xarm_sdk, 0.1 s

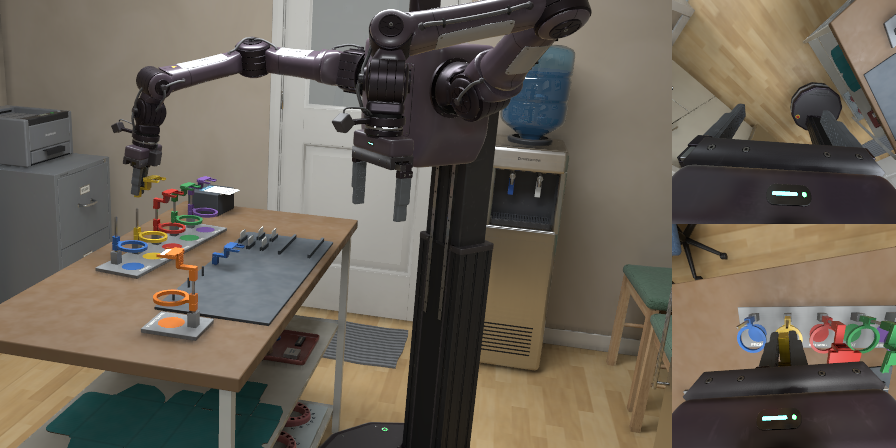R 563 -493 189, 14 -11 -99, -74 -67 -3, 13. L 423 374 352, 0 0 -100, 0 -100 0, 110. Base. Camera 1132 1329 661, -53 -80 -28, -84 53 5
right.set_servo_cartesian([563.0, -492.9, 189.4, -178.3, -9.7, -48.1])
right.set_gripper_position(104)
left.set_servo_cartesian([423.5, 374.3, 352.2, -180.0, 0.1, 0.0])
left.set_gripper_position(850)
base.move(0.0, 0.0, 0.0)

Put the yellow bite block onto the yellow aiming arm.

right.set_servo_cartesian([566.0, -502.3, 172.9, -179.9, -9.9, -51.4])
right.set_gripper_position(3)
left.set_servo_cartesian([423.5, 374.4, 352.1, -180.0, 0.1, 0.0])
base.move(-0.1, 0.0, 0.0)
